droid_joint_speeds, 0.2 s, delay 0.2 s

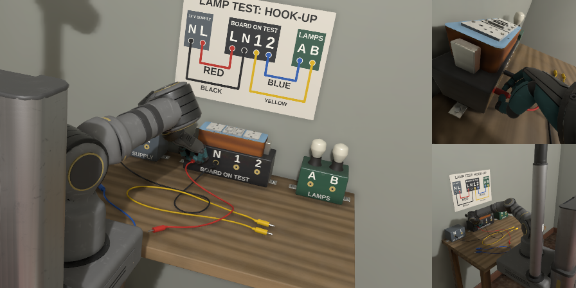R joints 30 75 62 72 71 -79 -31, 646 -56 35, 44 0 -90, -7 -100 -4, 1, tips 13 29 90, 15 47 92, 6 38 52. Torso joints 521. Base. Camera -638 -376 596, 92 19 -35, 25 -96 13

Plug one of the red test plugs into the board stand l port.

[0.08, -0.05, 0.00, 0.15, 0.00, 0.00, 0.07, 1.00, 0.000, 0.000, 0.000, 0.000, 0.000, 0.000, 0.000, 0.000, 0.000, 0.000, 0.000, 0.000, 0.00]
